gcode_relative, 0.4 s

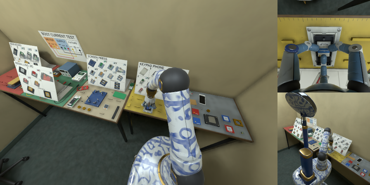R 461 202 14, 0 0 -100, 50 87 0, 27, tips 0 -22 132, 18 10 132, -18 10 131. Base. Camera 13 171 725, 62 17 -77, 27 -96 0

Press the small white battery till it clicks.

G91 G1 X0.2 Y0.4 Z4.4 A0.0 B0.0 C0.0 S26.0
